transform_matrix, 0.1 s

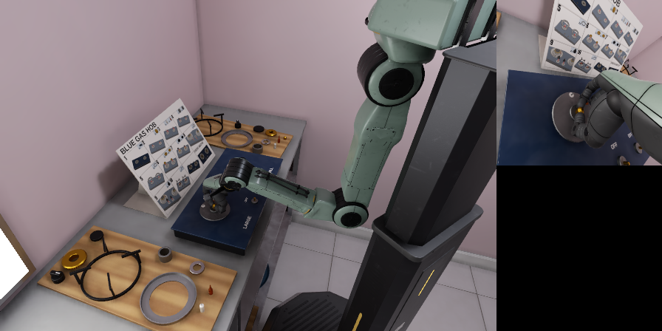R 409 281 69, 0 1 -100, 100 -1 0, 1, tips 20 41 128, 26 68 130, 8 55 75, -13 51 67. Base. Camera -322 630 865, 66 -44 -61, -54 -84 1
matrix: 0.014 1.000 0.001 0.409 1.000 -0.014 0.008 0.281 0.008 0.001 -1.000 0.069; gripper: 0.001; thumb: 0.020 0.041 0.128; index: 0.026 0.068 0.130; middle: 0.008 0.055 0.075; ring: -0.013 0.051 0.067
base: 0.000 0.000 0.000

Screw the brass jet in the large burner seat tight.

matrix: 0.101 0.995 0.002 0.408 0.995 -0.101 0.008 0.282 0.008 0.001 -1.000 0.070; gripper: 0.000; thumb: 0.026 0.057 0.121; index: 0.027 0.054 0.122; middle: 0.008 0.054 0.076; ring: -0.013 0.052 0.067
